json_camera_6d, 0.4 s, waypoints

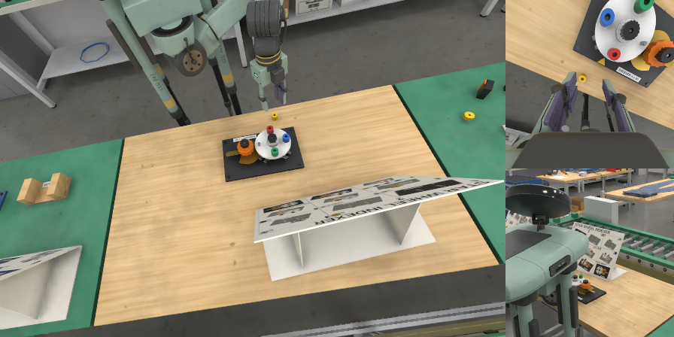R 61 -207 740, 14 49 86, -82 54 -17, 44. Base. Camera 674, -14 -48 -86
{"arm": {"position": [0.061, -0.207, 0.740], "rotation": [0.550, 0.684, -0.479, -0.823, 0.542, -0.170], "gripper": 0.044}, "base": [0.000, 0.000, 0.000]}

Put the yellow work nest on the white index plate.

{"arm": {"position": [0.069, -0.208, 0.809], "rotation": [0.638, 0.627, -0.448, -0.759, 0.612, -0.224], "gripper": 0.044}, "base": [0.000, 0.000, 0.000]}
